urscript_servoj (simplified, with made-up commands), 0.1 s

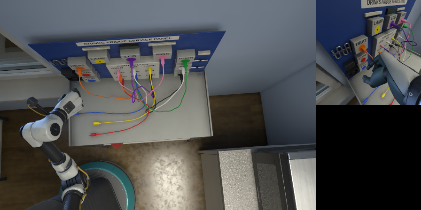R joints 21 2 118 -27 -98 76, 498 -322 261, 55 13 -82, 20 -98 -2, 11, tips 16 28 124, 15 65 125, 6 44 74, -10 40 66, -21 39 60. Torso joints 440. Base. Camera 142 -557 1270, 16 -7 -98, -41 -91 0
servoj([0.3705, 0.0423, 2.0613, -0.4749, -1.7187, 1.3342])
rq_move(226)
set_thumb([0.016, 0.028, 0.124])
set_index([0.015, 0.065, 0.125])
set_middle([0.006, 0.044, 0.074])
set_ring([-0.010, 0.040, 0.066])
set_little([-0.021, 0.039, 0.060])
set_torso([0.440])
set_base([0.000, 0.000, 0.0000])

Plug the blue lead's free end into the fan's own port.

servoj([0.1727, 0.0978, 2.1514, -0.2238, -1.5407, 1.2789])
rq_move(227)
set_thumb([0.016, 0.029, 0.124])
set_index([0.015, 0.064, 0.125])
set_little([-0.021, 0.039, 0.059])
set_base([0.000, 0.000, -0.0003])
